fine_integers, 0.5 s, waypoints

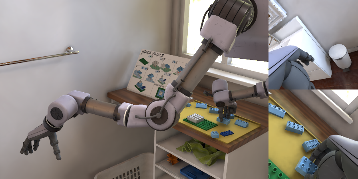R 141 -424 44, 0 0 -100, -26 -97 0, 26, tips 15 25 124, 22 66 125, 5 66 125, -11 41 63, -27 38 57. L 592 424 153, 0 0 -100, -100 0 0, 96, tips 15 12 123, 26 -105 124, 5 -106 125, -16 -106 122, -40 -102 103. Base. Camera -148 1189 758, 43 -84 -34, -89 -46 1
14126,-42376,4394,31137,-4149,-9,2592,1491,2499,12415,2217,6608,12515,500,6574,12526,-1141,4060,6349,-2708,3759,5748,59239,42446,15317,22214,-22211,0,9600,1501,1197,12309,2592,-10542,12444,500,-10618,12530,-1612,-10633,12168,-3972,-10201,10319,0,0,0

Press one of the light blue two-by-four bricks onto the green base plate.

21588,-36763,6994,30801,-6140,23,1092,1880,5740,11238,2113,5172,12058,500,4874,11826,-1144,4062,5888,-2711,3759,5381,59280,42475,15392,22216,-22214,1,9600,1500,1194,12310,2592,-10540,12445,500,-10616,12531,-1612,-10633,12168,-3972,-10201,10319,5,32,-5
